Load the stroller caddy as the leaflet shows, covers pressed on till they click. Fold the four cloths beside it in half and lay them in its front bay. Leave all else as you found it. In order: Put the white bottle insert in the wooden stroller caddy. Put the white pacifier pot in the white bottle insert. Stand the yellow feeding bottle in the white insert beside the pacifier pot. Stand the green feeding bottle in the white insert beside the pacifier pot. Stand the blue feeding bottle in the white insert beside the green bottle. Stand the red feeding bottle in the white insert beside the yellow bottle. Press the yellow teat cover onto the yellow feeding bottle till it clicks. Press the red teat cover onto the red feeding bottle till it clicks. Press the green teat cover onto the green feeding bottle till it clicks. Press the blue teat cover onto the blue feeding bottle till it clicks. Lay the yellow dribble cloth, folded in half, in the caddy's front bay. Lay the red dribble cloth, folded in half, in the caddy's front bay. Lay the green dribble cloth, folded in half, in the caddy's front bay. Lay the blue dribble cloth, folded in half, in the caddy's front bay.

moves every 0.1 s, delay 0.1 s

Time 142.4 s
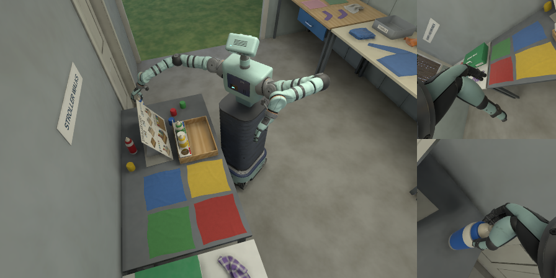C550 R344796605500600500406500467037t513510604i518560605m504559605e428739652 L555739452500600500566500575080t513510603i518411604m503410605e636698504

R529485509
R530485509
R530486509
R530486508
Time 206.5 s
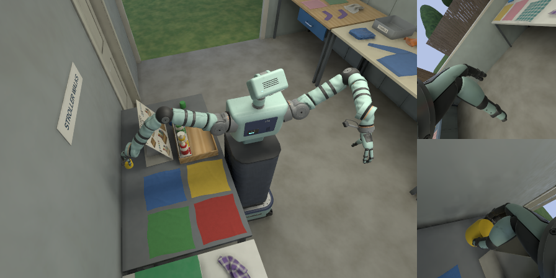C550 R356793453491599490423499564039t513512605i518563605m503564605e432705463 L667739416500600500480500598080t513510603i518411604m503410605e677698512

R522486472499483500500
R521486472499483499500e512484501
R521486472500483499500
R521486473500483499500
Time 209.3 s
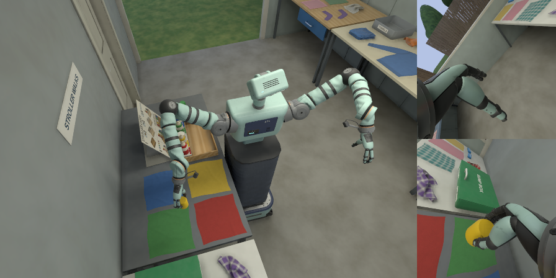C550 R453773376513599495465500406039t512512605i518563605m504564605e439695464 L667739416500600500480500598080t513510603i518411604m503410605e676698512

R539498482500483499500
R539498481499483500500
R540498481499482500500
R539498481500482499500t505534489
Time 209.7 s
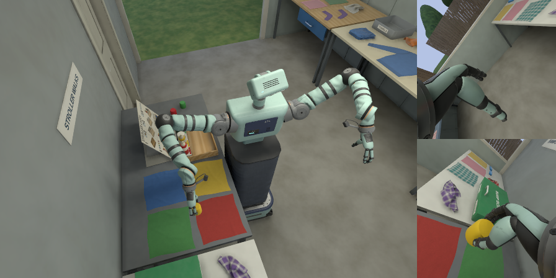C550 R472773366513599500495500400039t512512605i518563605m504564605e430718452 L667739416500600500480500598080t513510603i518411604m503410605e676698512

R536498482500484499500
R523498490499490500500
R508498498
hold
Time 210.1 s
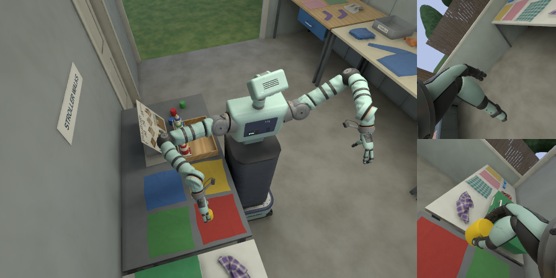C550 R482773360514599502511500401039t515512604i518564605m504564605e430732443 L667739416500600500480500598080t513510603i518411604m503410605e676698512

hold
hold
Rt501534490
hold
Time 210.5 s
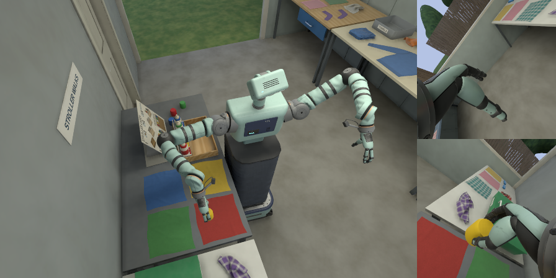C550 R482773360514599501511500401039t515512604i518564605m504564605e430732443 L667739416500600500480500598080t513510603i518411604m503410605e676698512

R499499501
hold
hold
hold
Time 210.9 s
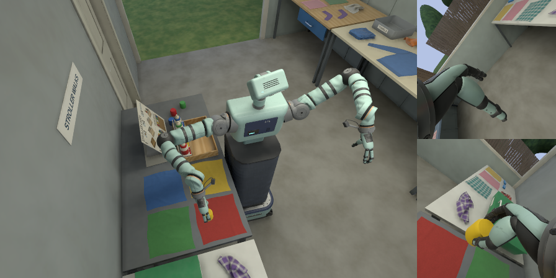C550 R482773360514599501511500401039t514512605i518564605m504564605e430732443 L667739416500600500480500598080t513510603i518411604m503410605e676698512

R500499501
B499500497
B497503487
B493507473
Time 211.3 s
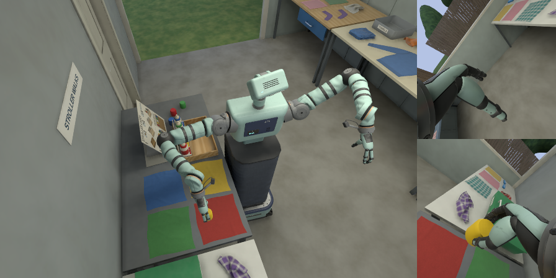C550 R480773362514599501509500400039t514512605i518564605m504564605e429732446 L666739414500600500482500598080t513510603i518411604m503410605e677698510

B489511460
B487514449
B485516440
B483518434
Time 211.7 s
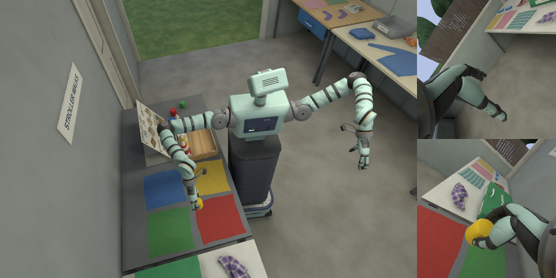C550 R465773382514599499494500400039t514512605i518564605m504564605e427732472 L657738406500600500497500600080t513510603i518411604m503410605e682698498

B482519429
B482520427
B482519430
B483518435
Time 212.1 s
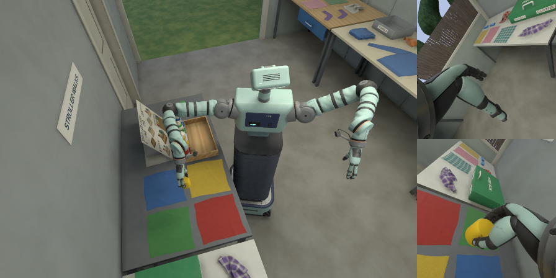C550 R449773413513599496472500404039t514512605i518564605m504564605e432732510 L641739394500600500519500598080t513510603i518411604m503410605e686698479

B485516442
B488513452
B491509464
B494506477
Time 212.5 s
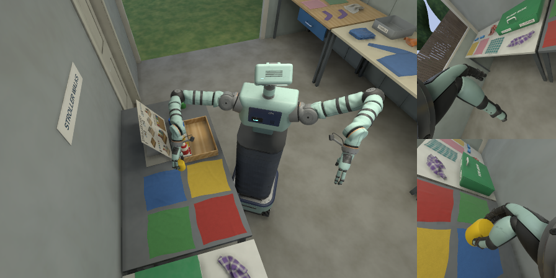C550 R443773437512599494458500409039t514512605i518564605m504564605e440732534 L630739389500600500534500594080t513510603i518411604m503410605e687698466

B497502490
B499499494
B500497487
B500496477
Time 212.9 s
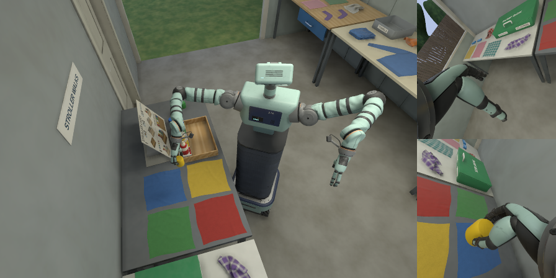C550 R440773442512599494454500411039t514512605i518564605m504564605e441732540 L625739387500600500537500593080t513510603i518411604m503410605e685698463

B500494468
B500492459
B499491451
B499490444
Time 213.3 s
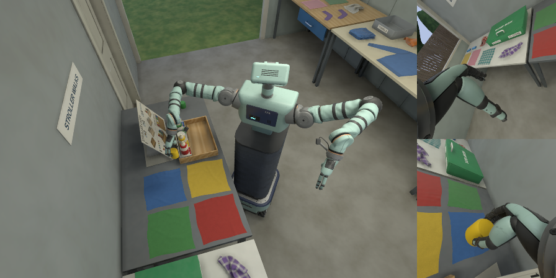C550 R428773461511599492444500417039t514512605i518564605m504564605e442732558 L606739384500600500548500587080t513510603i518411604m503410605e674698451

B499488437
B498487431
B498487427
B498486425
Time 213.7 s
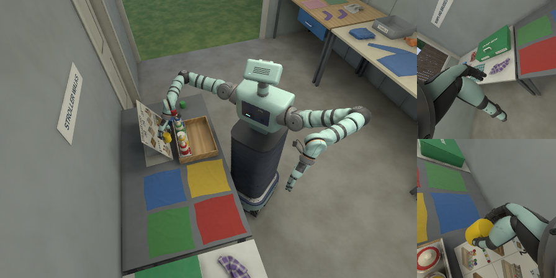C550 R415773496510599490428500431039t514512605i518564605m504564605e448732588 L572739383500600500566500575080t513510603i518411604m503410605e653698435

R501498501 B498486422
B498486421
B498486422
B498486424
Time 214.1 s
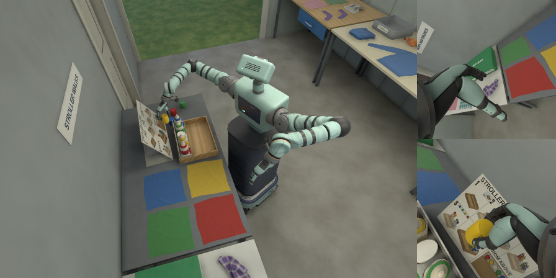C550 R409773534507599488415500448039t514512605i518564605m504564605e459732613 L539739390500600500580500560080t513510603i518411604m503410605e633698425

B498486427
Rt501534490 B499487431
B499489436
B499490443
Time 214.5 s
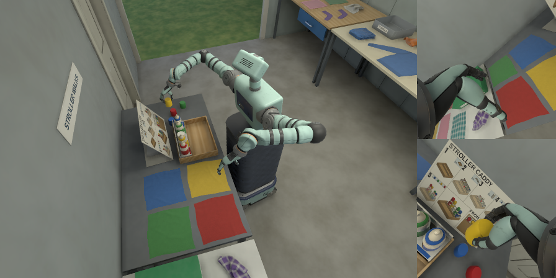C550 R411773573504599487405500468039t513512604i518564605m504564605e478732640 L506739405500600500591500540080t513510603i518411604m503410605e605698417

B499491450
B499492458
B499494467
B500495476
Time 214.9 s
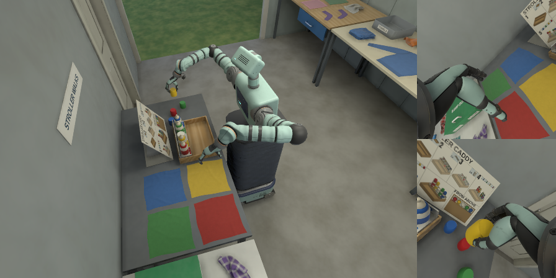C550 R418773599502599486402500482039t512512604i518563605m504564605e495732656 L487739418500600500596500527080t513510603i518411604m503410605e585698416

B500497485
hold
hold
B500500500
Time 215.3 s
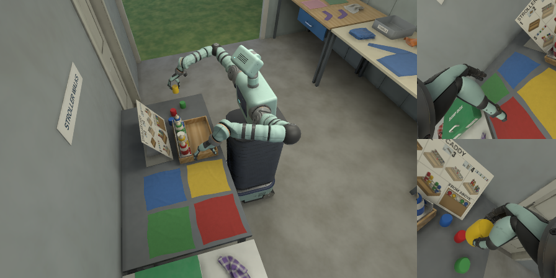C550 R420773605502599486401500486039t512512604i518563605m504564605e501732660 L482739422500600500597500523080t513510603i518411604m503410605e578698416

hold
hold
hold
hold
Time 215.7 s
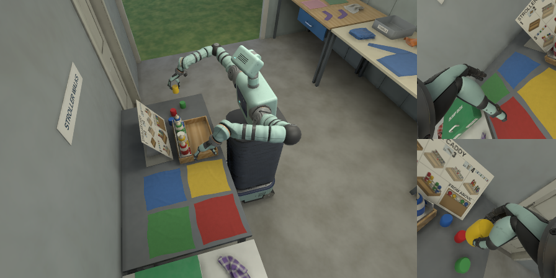C550 R420773605502599486401500486039t512512604i518563605m504564605e501732660 L482739422500600500597500523080t513510603i518411604m503410605e578698416

hold
R504498483500498500500
R507498466500496500500
R507499460500496500500t504534489i499479494
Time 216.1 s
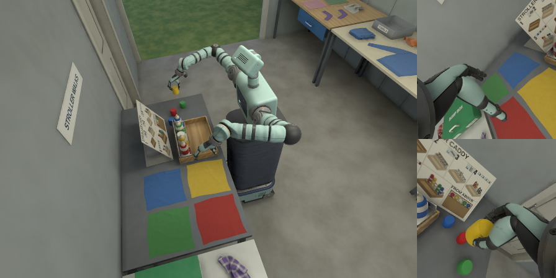C550 R421773598502599486401500483039t512512604i518563605m504564605e497735659 L482739422500600500597500523080t513510603i518411604m503410605e578698416

R507498460500496500500
R508498461499496500500
R508498461499496500500
R508498461500496500500
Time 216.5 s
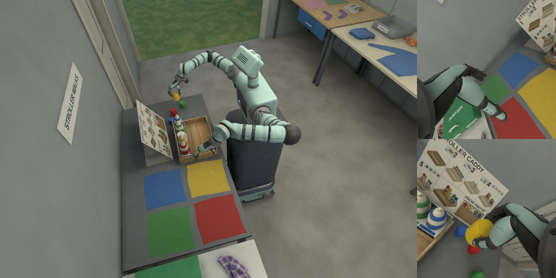C550 R423773580503599486403500477039t513512604i518564605m504564605e487742652 L482739422500600500597500523080t513510603i518411604m503410605e578698416

R508498461500496500500
R507498462499495500500
R507498462499495500500
R508499461500496500500
